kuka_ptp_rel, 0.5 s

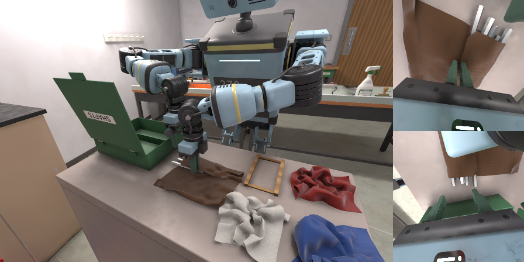R joints 121 35 -107 113 88 -76 -12, 440 -137 82, 0 0 -100, 100 -1 0, 62. L joints 108 3 -101 74 87 -77 -18, 504 -40 25, -1 -1 -100, -100 0 1, 8. Torso joints 417. Base. Camera 946 226 420, -78 -44 -44, -47 88 -5

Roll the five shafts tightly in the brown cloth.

R: PTP_REL {A1 0.03, A2 -0.01, A3 0.01, A4 0.10, A5 -0.02, A6 -0.02, A7 0.11}
L: PTP_REL {A1 0.39, A2 0.46, A3 0.28, A4 0.88, A5 -0.01, A6 -0.23, A7 0.12}
L: GRIP(0.0)
